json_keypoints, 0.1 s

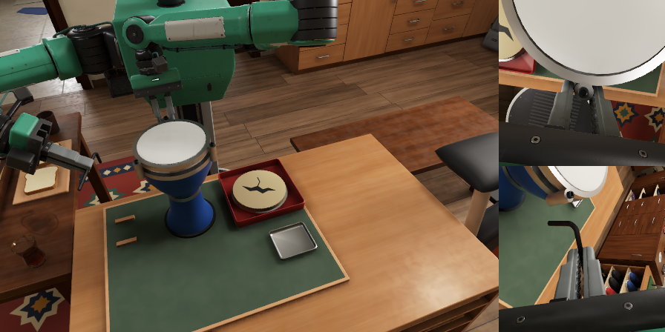R 577 -203 332, 14 81 -57, 26 53 81, 4. L 383 -52 269, 34 4 -94, 9 -100 -1, 18. Base. Camera 1113 7 753, -72 14 -68, 23 97 -4
{"right": {"points": [560.1, -299.5, 400.2, 574.3, -208.9, 321.8, 580.7, -196.2, 341.4]}, "left": {"points": [343.1, -56.3, 382.4, 385.0, -70.8, 269.3, 381.6, -32.6, 269.6]}, "base": [0.0, 0.0, 0.000]}

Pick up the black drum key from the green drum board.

{"right": {"points": [559.4, -265.9, 406.8, 579.5, -169.9, 337.0, 581.9, -159.9, 354.2]}, "left": {"points": [343.0, -55.8, 382.2, 384.2, -61.6, 269.2, 382.4, -41.7, 269.3]}, "base": [0.1, -0.1, 0.000]}
